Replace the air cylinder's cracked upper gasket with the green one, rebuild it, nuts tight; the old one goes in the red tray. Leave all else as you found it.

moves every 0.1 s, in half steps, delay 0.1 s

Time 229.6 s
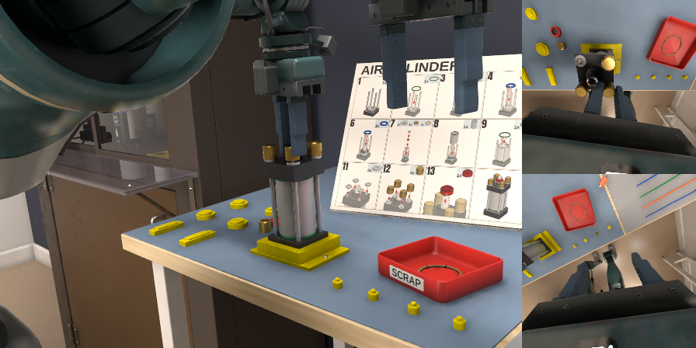C513 R538517381500600500548500412078e548462306 L509537437501600500540500408021e446477480

L499500497499612502500
L498500499499604502510
L498500499500568500506
hold
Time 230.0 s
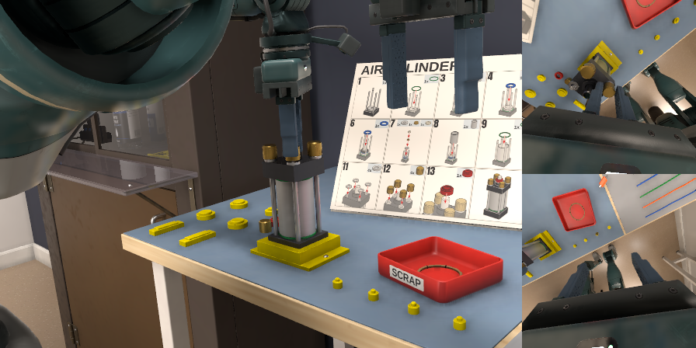C513 R538517381500600500548500412078e548462306 L508537437500600500468500405028e446478480

L500500500500504500500
L500500500500492500500
L500500500500454500500
L500500500500412500500
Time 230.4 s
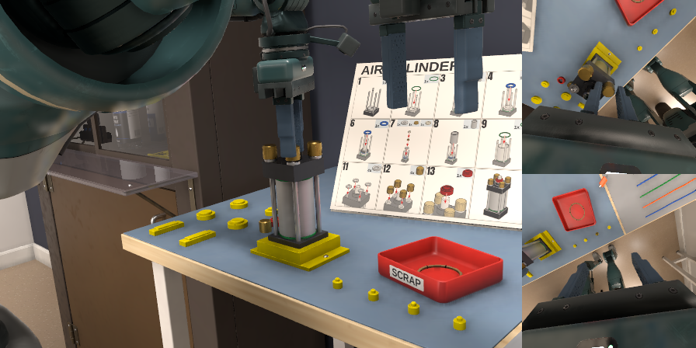C513 R538517381500600500548500412078e548462306 L508537437500600500467500406027e446478480

L502500501500388500500
L500500500500384500500e501488498
L500500500500384500500
L501500498500384500500
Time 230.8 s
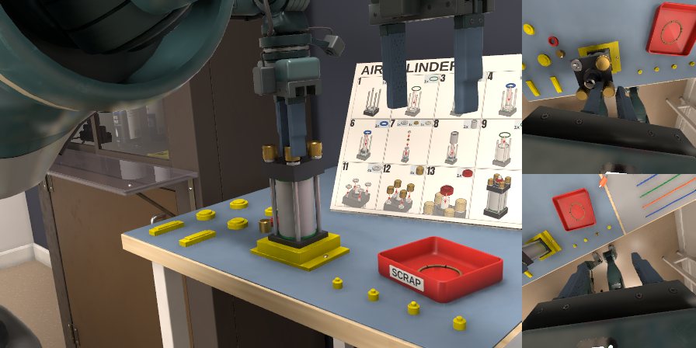C513 R538517381500600500548500412078e548462306 L508537437500600500543500410027e446477480

L500500500500384500500
L500500500501384498500
L500500500501384498500
L500500500501384498500e498488499
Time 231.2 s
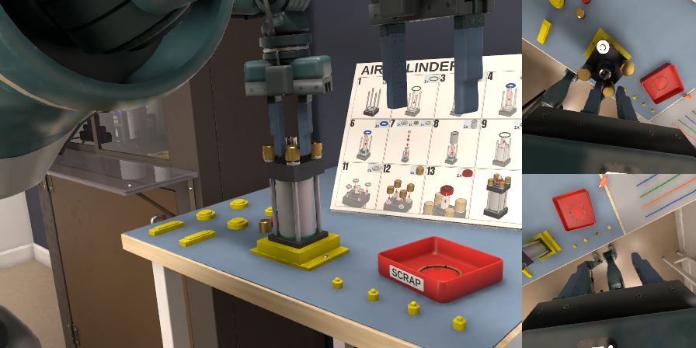C513 R538517381500600500548500412078e548462306 L508537437500600500596500471027e446476479

L500498500500384500500
L500498500500384500500
L500500500500384500500
L500500500501384498500
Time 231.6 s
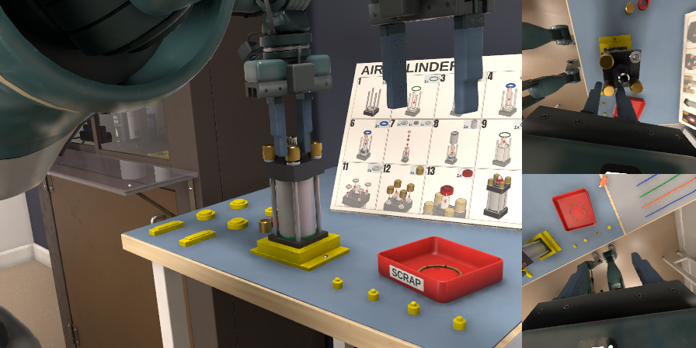C513 R538517381500600500548500412078e548462306 L508537437500600500586500551027e446474479

L500500500501384498500e498486499
L498500499501384498500
L498500499500384500500
L500500500498384499500
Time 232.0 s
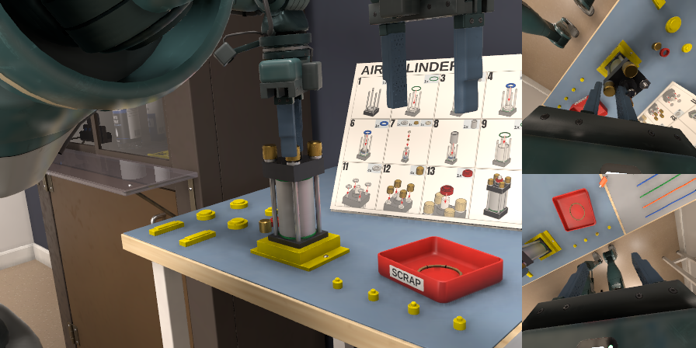C513 R538517381500600500548500412078e548462306 L508537437500600501521500598027e446471479

L502498501501384498500
L500500500501384498500e500482496
L498500499500386500500
L500500500500384500500
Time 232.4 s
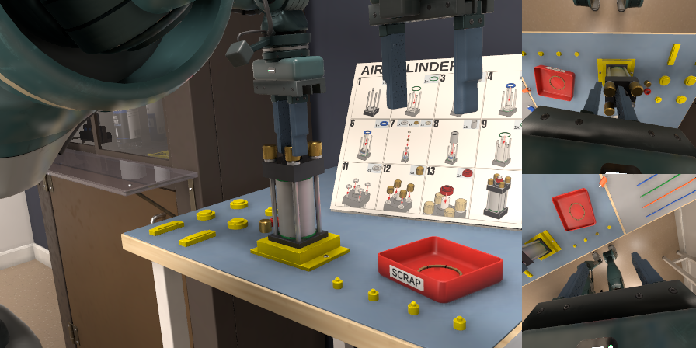C513 R538517381500600500548500412078e548462306 L508537437500600500442500581027e446469478

L500500500500384500500
L500500500501384498500
L500498500501384498500
L500498500500384500500e501480494
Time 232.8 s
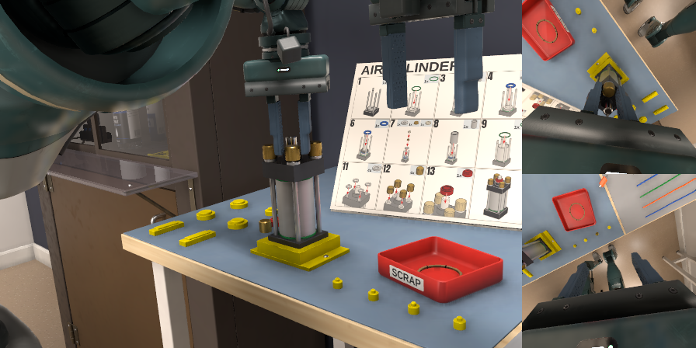C513 R538517381500600500548500412078e548462306 L508537437500600500401500512027e446466478

L500500500498384499500
L500500500500392500500
L498500499500430500500
hold
